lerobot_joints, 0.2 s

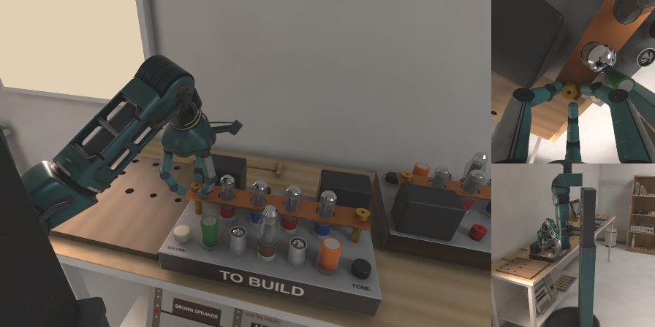R joints 61 -10 135 24 -91 149, 248 -210 139, 1 0 -100, -92 38 -1, 33, tips 0 -28 154, 20 11 152, -20 12 153. Torso joints 756. Base. Camera -251 -203 497, 83 -19 -52, -21 -98 2
{"j1.pos": 61.5, "j2.pos": -10.1, "j3.pos": 135.1, "j4.pos": 24.2, "j5.pos": -91.4, "j6.pos": 149.0, "grip.pos": 22, "thumb_x.pos": 0.0, "thumb_y.pos": -28.1, "thumb_z.pos": 153.9, "index_x.pos": 19.8, "index_y.pos": 11.5, "index_z.pos": 152.4, "middle_x.pos": -20.3, "middle_y.pos": 11.7, "middle_z.pos": 152.7, "t1.pos": 755.6, "forward.pos": 0.0, "left.pos": 0.0, "turn_left.pos": 0.0}

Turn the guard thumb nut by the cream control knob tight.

{"j1.pos": 59.5, "j2.pos": -9.1, "j3.pos": 134.2, "j4.pos": 22.6, "j5.pos": -90.9, "j6.pos": 150.5, "grip.pos": 20, "thumb_x.pos": 0.0, "thumb_y.pos": -22.2, "thumb_z.pos": 151.7, "index_x.pos": 20.3, "index_y.pos": 11.3, "index_z.pos": 152.4, "middle_x.pos": -20.4, "middle_y.pos": 11.4, "middle_z.pos": 152.7, "t1.pos": 755.6, "forward.pos": -0.1, "left.pos": 0.0, "turn_left.pos": 0.0}
